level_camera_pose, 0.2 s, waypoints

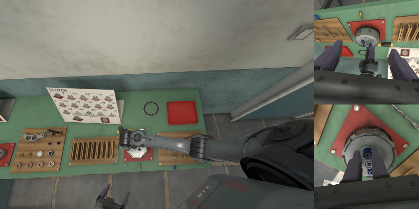R -153 931 95, 0 100 0, 67 0 75, 23. L -191 794 -147, 20 83 52, -95 2 32, 94. Base. Head -39 69. Camera 1803, 0 93 36, 100 0 0
R462733274500600500567500575023 L452698213520583552405502532094 B500500500 E500500

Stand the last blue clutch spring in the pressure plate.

R462725273500600501569500573023
